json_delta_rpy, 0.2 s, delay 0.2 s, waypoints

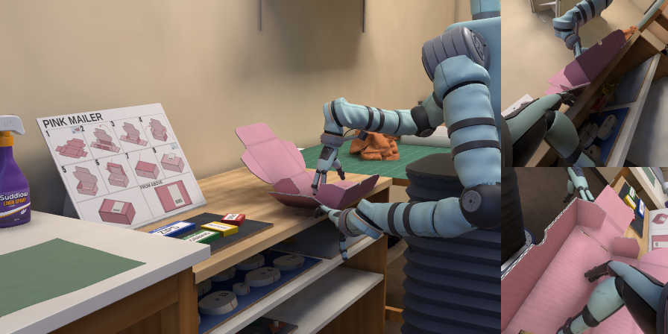R 439 -61 793, -3 -41 -91, 26 88 -41, 81, tips 12 -10 103, 18 89 104, 4 89 104. L 335 161 716, 46 -30 -84, -71 45 -54, 81, tips 13 31 89, 18 -110 90, 3 -110 91. Base. Camera -341 1596 1196, 52 -83 -19, -85 -53 0

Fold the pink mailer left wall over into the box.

{"right": {"position": {"x": -1.8, "y": -2.1, "z": -13.2}, "rotation": {"roll": -2.5, "pitch": 1.6, "yaw": -0.3}, "thumb": {"thumb_x": 0.7, "thumb_y": 0.5, "thumb_z": 0.0}, "index": {"index_x": 0.1, "index_y": 4.7, "index_z": -1.9}, "middle": {"middle_x": 2.5, "middle_y": 20.2, "middle_z": -4.2}}, "left": {"position": {"x": 1.9, "y": -7.2, "z": 62.4}, "rotation": {"roll": 0.0, "pitch": 0.2, "yaw": 0.0}, "thumb": {"thumb_x": -0.3, "thumb_y": 0.0, "thumb_z": 0.0}, "index": {"index_x": -0.1, "index_y": -0.2, "index_z": -0.3}, "middle": {"middle_x": -0.1, "middle_y": -1.1, "middle_z": -1.2}}, "base": {"forward": -0.6, "left": -0.1, "turn_left": 0.0}}
